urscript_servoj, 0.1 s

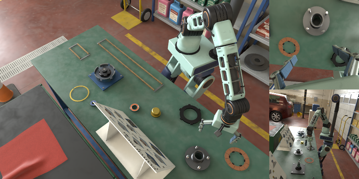R joints -64 42 12 91 -11 49 42, 190 517 95, 0 -2 -100, 64 -77 2, 138. Torso joints 386. Base. Camera 709 751 1077, -23 -55 -80, -90 43 -3
servoj([-1.1254, 0.7375, 0.2120, 1.5884, -0.1995, 0.8522, 0.7289])
rq_move(1)
set_torso([0.386])
set_base([0.000, 0.000, 0.0000])

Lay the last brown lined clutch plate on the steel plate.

servoj([-1.1886, 0.8269, 0.2282, 1.4168, -0.2118, 0.9267, 0.7237])
